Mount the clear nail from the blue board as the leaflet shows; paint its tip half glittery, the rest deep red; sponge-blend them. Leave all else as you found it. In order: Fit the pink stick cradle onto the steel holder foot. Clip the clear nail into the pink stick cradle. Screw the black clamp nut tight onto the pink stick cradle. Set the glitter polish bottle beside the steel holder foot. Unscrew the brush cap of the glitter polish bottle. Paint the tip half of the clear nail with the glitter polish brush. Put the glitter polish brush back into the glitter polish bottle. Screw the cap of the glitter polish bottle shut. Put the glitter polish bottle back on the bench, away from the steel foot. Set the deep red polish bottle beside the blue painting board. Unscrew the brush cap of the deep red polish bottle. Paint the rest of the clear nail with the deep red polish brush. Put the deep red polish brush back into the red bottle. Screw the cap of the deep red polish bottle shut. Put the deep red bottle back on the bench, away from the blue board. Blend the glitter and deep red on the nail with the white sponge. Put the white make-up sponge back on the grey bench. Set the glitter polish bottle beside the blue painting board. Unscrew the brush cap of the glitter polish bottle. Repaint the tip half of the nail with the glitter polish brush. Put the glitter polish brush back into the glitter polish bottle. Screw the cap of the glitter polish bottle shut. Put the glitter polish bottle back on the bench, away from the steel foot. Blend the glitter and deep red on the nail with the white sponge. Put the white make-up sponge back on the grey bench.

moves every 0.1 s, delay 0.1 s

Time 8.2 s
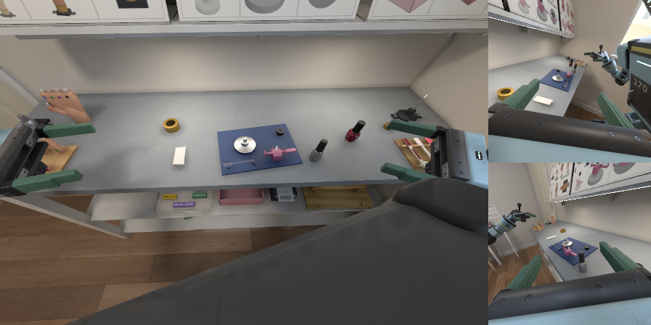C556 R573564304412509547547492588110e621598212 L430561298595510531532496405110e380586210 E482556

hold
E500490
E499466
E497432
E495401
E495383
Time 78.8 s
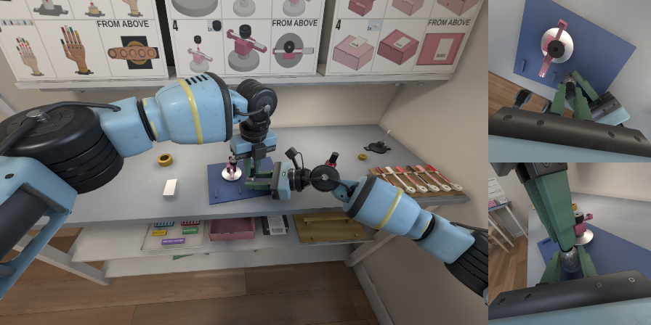C543 R502600337408529525526501597032e609584270 L506592335500600499589501545016e441536294 E499543

L500501504501442500500
L500501503501442500500
L499500503501447500500
R500506499 L499500503501467500500
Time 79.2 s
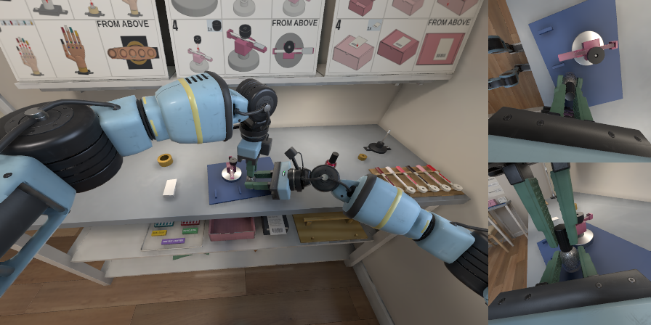C543 R502600337408530525526500597032e609584270 L506592335500600500525500597016e441535294 E499543

L499501502500487500500
hold
hold
L499501502501501501515
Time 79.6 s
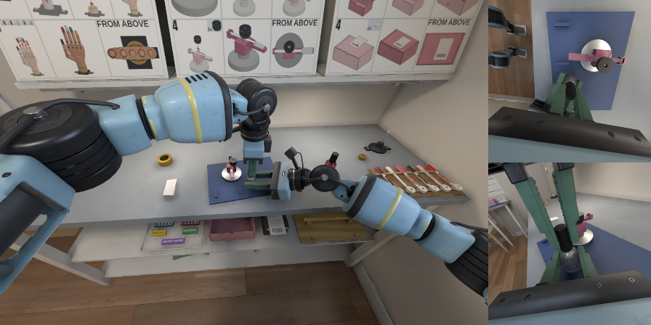C543 R502600337408530525526500597032e609584271 L506592335500600500505500600016e441535294 E499543

hold
L500500501500500500500
hold
L500500500500504500500
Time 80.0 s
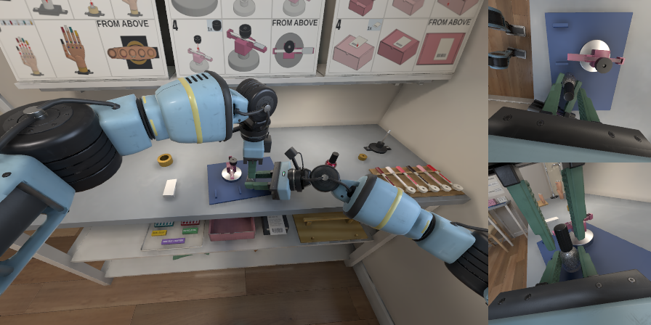C543 R502600336408530525526500597032e609584270 L506592335500600500505500600031e441535294 E499543

L500501500500522500500
L500501501500542500500
L500500501499552500500
L500500501500553500500
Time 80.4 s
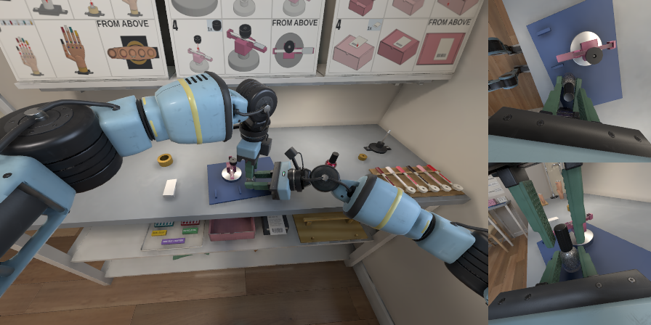C543 R502600336408530525526500597032e609584270 L506593335500600501536500593031e441536294 E499543

L500500500500553500500
L500501501500554500500
L500501501500554500500
L500501500500553500500
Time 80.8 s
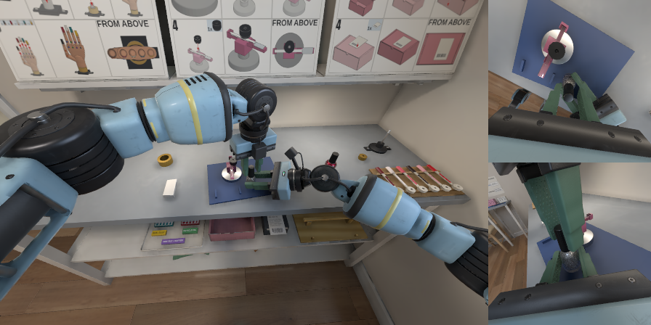C543 R502600336408530525526500597032e609584270 L506592336500600500595500530031e441537294 E499543

L500500500500553500500
L500500501500554500500
L500500501500554500500
L500501500499553500500
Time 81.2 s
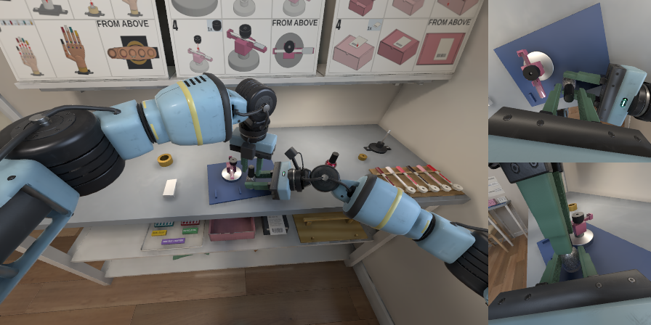C543 R502600336408530525526500597032e609584270 L506592336500600500588500453031e440538294 E499543

L500501500499553500500
L500500501500554500500
L500500501500554500500
L500500500500553500500
